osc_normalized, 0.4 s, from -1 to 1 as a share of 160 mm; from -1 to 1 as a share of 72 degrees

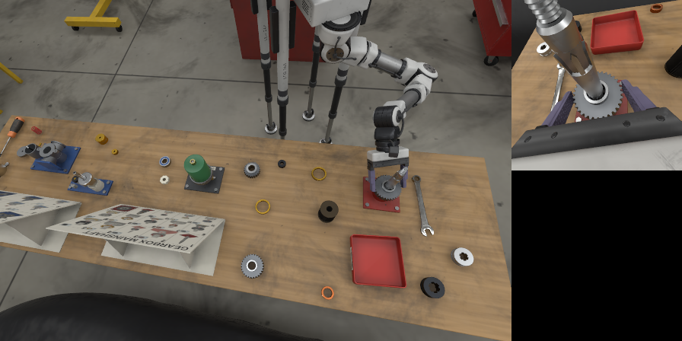R 759 -37 878, 74 -17 -65, -22 -97 -1, 87. Base. Camera 943 -468 1715, -43 5 -90, 32 94 -10

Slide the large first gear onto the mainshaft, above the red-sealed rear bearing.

[0.002, 0.002, -0.103, 0.000, 0.000, 0.000, -0.41, 0.000, 0.000, 0.000]
